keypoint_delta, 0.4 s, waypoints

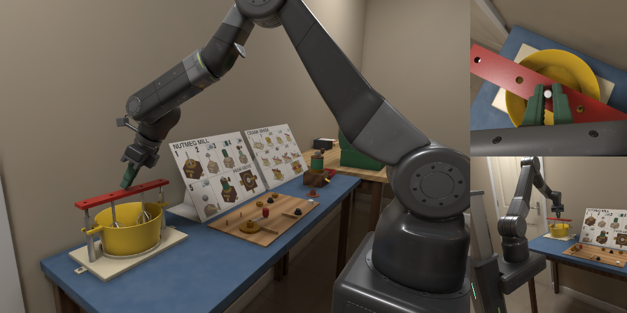R -300 237 757, -50 86 6, 13 0 99, 9. Base. Camera 434, 0 21 98, 100 0 0

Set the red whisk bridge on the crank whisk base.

R499510498503500513501500495 B500500500
